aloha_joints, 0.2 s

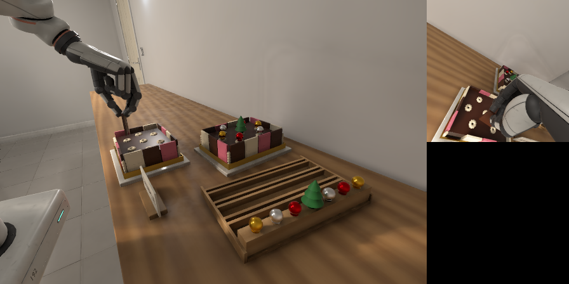R joints -56 -21 131 -58 66 59, 373 264 971, 2 -1 -100, 100 -6 2, 2, tips 22 54 176, 34 77 178, 9 77 178, -15 61 79, -31 59 72. Torso joints 395. Camera 438 -406 1121, 27 87 -41, 94 -33 -6
[-0.969, -0.372, 2.281, -1.008, 1.156, 1.031, 0.01, 0.022, 0.054, 0.176, 0.034, 0.077, 0.178, 0.009, 0.077, 0.178, -0.015, 0.061, 0.079, -0.031, 0.059, 0.072, 0.395]

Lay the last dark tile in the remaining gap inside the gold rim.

[-1.062, -0.394, 2.295, -0.964, 1.120, 0.988, 0.00, 0.022, 0.061, 0.174, 0.033, 0.072, 0.176, 0.009, 0.073, 0.176, -0.015, 0.061, 0.079, -0.030, 0.059, 0.073, 0.395]
